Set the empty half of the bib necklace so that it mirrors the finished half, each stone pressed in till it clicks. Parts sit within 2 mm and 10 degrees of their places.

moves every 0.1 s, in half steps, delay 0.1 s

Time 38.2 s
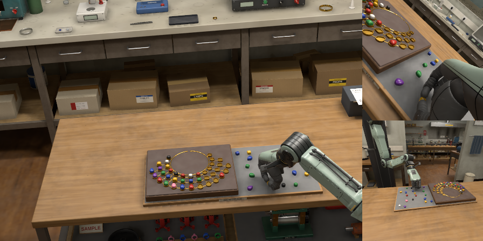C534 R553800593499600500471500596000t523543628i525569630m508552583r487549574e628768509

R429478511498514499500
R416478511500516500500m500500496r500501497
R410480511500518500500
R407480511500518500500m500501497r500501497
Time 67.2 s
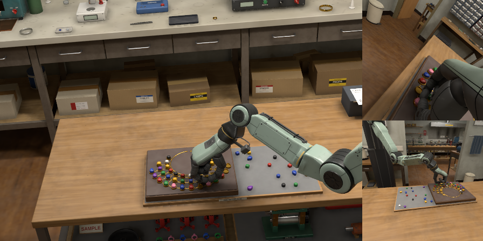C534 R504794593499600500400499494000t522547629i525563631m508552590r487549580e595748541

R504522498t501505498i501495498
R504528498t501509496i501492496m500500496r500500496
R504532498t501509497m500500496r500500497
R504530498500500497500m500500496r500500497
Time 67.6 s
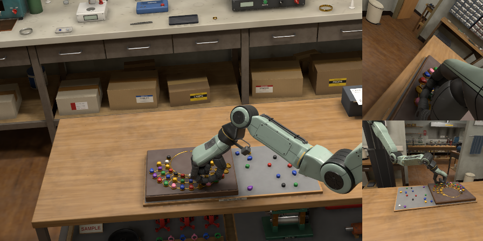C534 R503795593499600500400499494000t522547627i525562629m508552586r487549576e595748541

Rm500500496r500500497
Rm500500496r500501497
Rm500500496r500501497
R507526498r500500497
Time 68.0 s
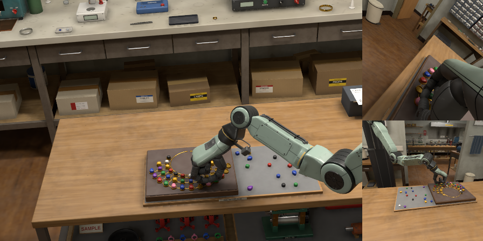C534 R503795593499600500400499494000t522547627i526562628m509552580r487549572e595748541

R515506497500504497500t501504499i501498499m500500501r500499501
R528486497500508497500t500495501i499507501m500498505r500499506
R551482498498516499500t500489501i498513501m499500507r500499509
R572486501500522500500i498512501m499500508
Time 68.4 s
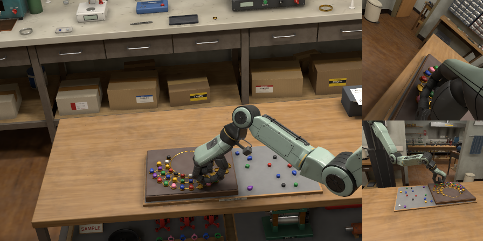C534 R506794592500600500400500497000t522548627i526563629m509552580r487548572e598750539

R591498500500528500500t500493501m500500504r500500505
R598506501500532500500m500500503
R601512501498532499500m500501502
R604512500500534497500m500501502
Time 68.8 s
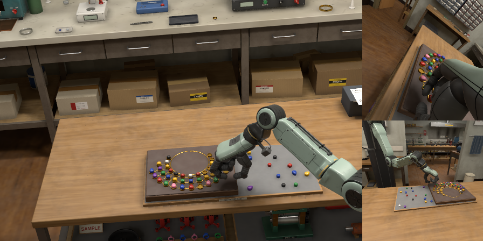C534 R525792592499600500401499517007t522538628i524575630m508551587r487548580e611759531

R602512499500534497500m500501502
R601514498498532499500
R592516502498530499500
R582516501500526497500
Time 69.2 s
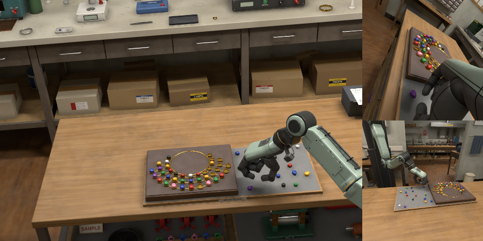C534 R547795592499600500409499541008t522537628i524576630m508552589r487548580e625766519

R567516501500522497500
R552516499501518498500
R536516501501512498500
R520516501
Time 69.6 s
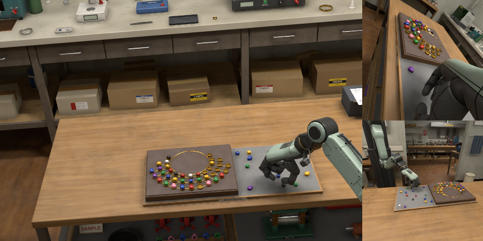C534 R562798592499600500417499556008t522537628i524576630m508552590r487548580e633768510

R507510501498502499500
hold
R500500500
hold
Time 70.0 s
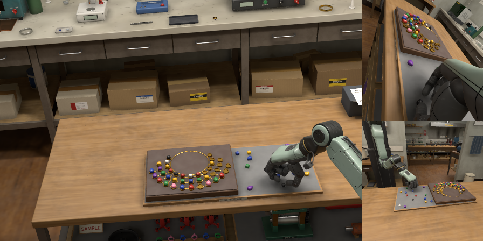C534 R565800593500600499419500559008t522537628i524576630m508552590r487548580e634769509

R501502498
R500512500
R500520500t500501500i500499500
R500516500t500504500i500496500
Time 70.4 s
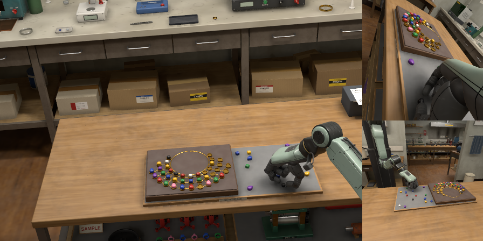C534 R565802592500600500419500559008t522537628i524576630m508552590r487548580e634769508

R500510500
Ri500495500
Rt500502500i500496500
Rt500502500i500496500
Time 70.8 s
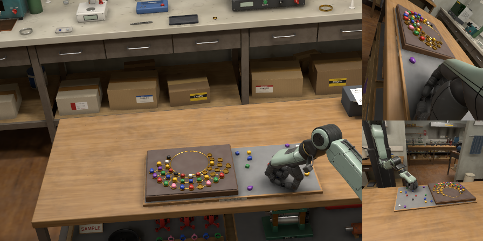C534 R565804593500600500419500559002t522541628i524572630m508552590r487548580e635769508

Rt500503500i500496500
Rt500500499i500499499r500500499
Rt501503498i501496498m500500497r500500497
R494494501t501507496i501493496m500499496r500500496
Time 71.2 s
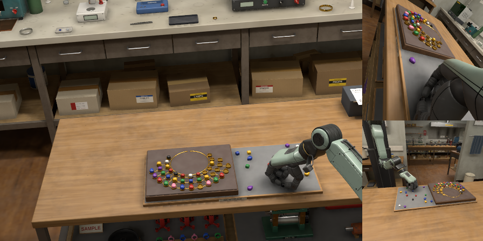C534 R565804593500600500419500559001t522541628i524570630m508552589r487548580e635769508

R485484503
R465476507503502500500t501508497i501492497m500500496r500500496
R449476512501504498500m500500496
R428476518500506500500m500500496r500500497
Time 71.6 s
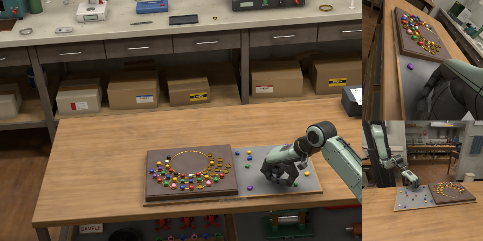C534 R560800594500600500420500560000t522543628i524569630m508552584r487548575e633768510

R414478522500506500500t501508497m500500496r500501497
R408480523500506500500m500500496r500501497
R407480521
R407480521500506503500m500501497r500501497
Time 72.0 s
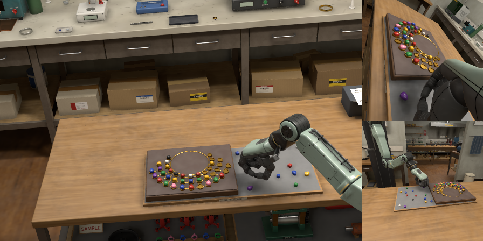C534 R541796598501600500422501563000t522543628i524569630m508552579r487549571e622765520

R407480521502506501500
R407484521502506501500
R408486523502506501500i502492496m500501498r500502498
R415490521502506501500
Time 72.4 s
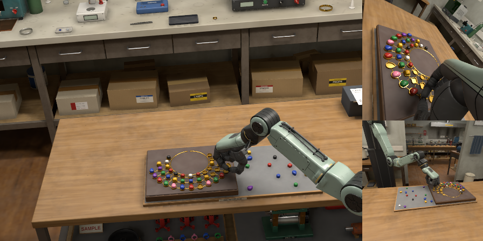C534 R520792603501600499425501566000t522543628i524569630m508553577r487550569e608759529

R426494517
R442502514500504503500
R454510511
R474516507502502501500
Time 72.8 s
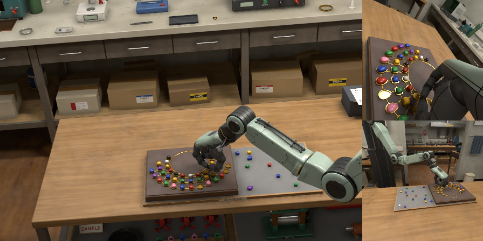C534 R505792607500600499427501569000t522543628i525569630m508554575r487552567e595751535

R489518504
R499512502
hold
hold
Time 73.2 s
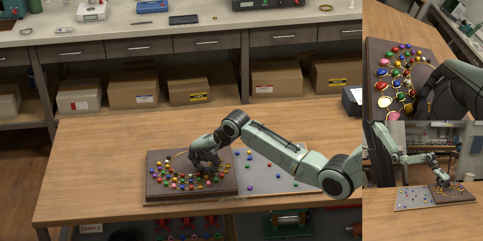C534 R502794607500600500428500569000t522543628i525569630m508554575r487552567e593749536

R500500500
hold
R500502500
R500504500
R502506501
R502508501t501506498i500494497
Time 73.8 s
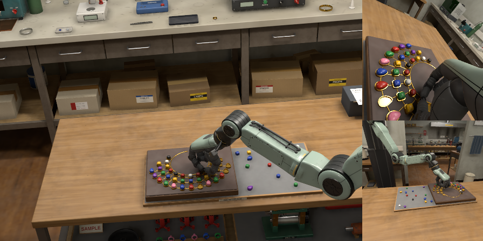C534 R502795607500600500428500569000t522543628i525569630m508554575r487552567e593749536

R500506500t500502499i500498499
Rt500499500i500501500
hold
Rt500499500i500501500
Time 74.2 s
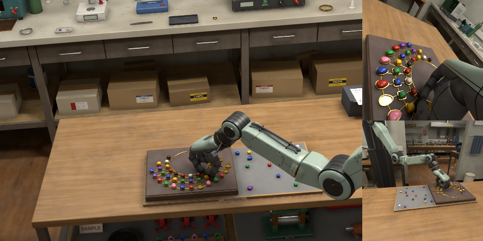C534 R502796607500600500428500569001t522542628i525569630m508554575r487552567e593749536

Rt500499500i500501500
Rt500497500i500503500
Ri500503500
Ri500503500m500500501r500499501
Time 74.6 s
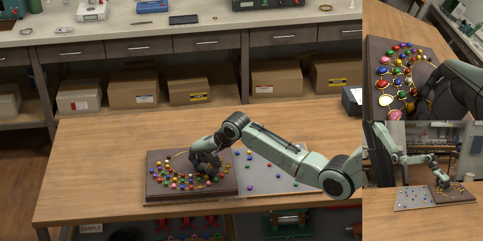C534 R502796607500600500428500569003t522540628i525571631m508554575r487552567e593749536

Rm500499507r500498506
R500498500t500502500i499500500m500499514r500497513
R500488500i499499500m500499509r500498507
R500478500i499498500m500500507r500499507
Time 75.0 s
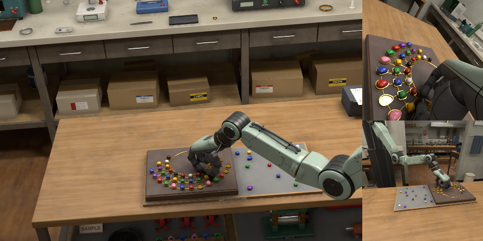C534 R502796607500600500428500569006t522539628i525574631m508552582r487549573e593749536

R500482500t500504500i500495500m500500503
hold
Rt500503500i501495500
Rt500503500i501495500
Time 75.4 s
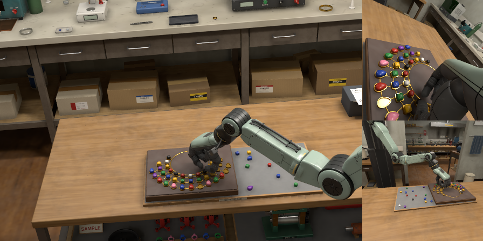C534 R502793607500600500428500569000t522543628i524570631m508552589r487548580e593749536

R499504502t500503500i501495500
R500506500t500503500i500495500
R503510500t500504500
R503514500t500504500i500498500
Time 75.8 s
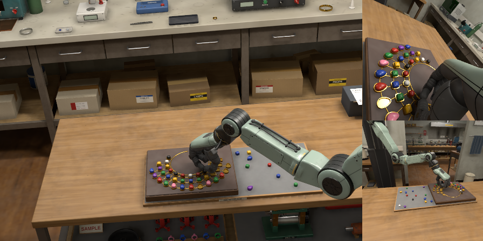C534 R502794608500600500428500569000t522546629i525564631m508552590r487548580e593749536

R503518500t500504500
R504524498t501502498i501497498m500500499r500500499
R504530498t501505497i501493497m500500496r500500496
R504532498t502508496i502490495
